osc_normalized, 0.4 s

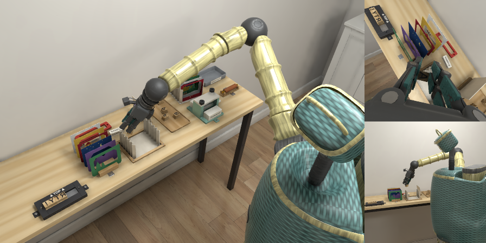R 727 -251 192, 51 4 -86, 10 -99 1, 25. Base. Camera 327 723 1179, 13 -72 -68, -97 -23 6

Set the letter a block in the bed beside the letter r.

[0.312, 0.528, -0.002, -0.003, -0.003, 0.401, 0.64, 0.000, 0.000, 0.000]
